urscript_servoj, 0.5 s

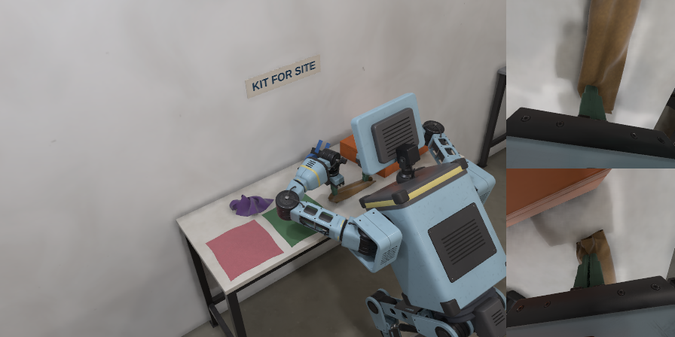R joints 138 32 -85 110 -77 90 -10, 478 -87 26, 0 12 -99, -100 2 1, 2. L joints 136 33 -81 109 -78 93 -15, 484 95 29, 1 -11 -99, -100 4 -1, 0. Torso joints 217. Base. Camera -668 1016 1213, 75 -34 -56, -49 -86 -13
servoj([2.4161, 0.5623, -1.4790, 1.9129, -1.3373, 1.5784, -0.1791]) # right
rq_move(251) # right
servoj([2.3746, 0.5721, -1.4221, 1.9058, -1.3690, 1.6318, -0.2535]) # left
rq_move(255) # left
set_torso([0.217])
set_base([0.000, 0.000, 0.0000])

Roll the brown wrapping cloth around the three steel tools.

servoj([2.4135, 0.5621, -1.4808, 1.9147, -1.3391, 1.5761, -0.1780]) # right
rq_move(255) # right
servoj([2.3786, 0.5667, -1.4128, 1.8946, -1.3545, 1.6381, -0.2478]) # left
rq_move(215) # left
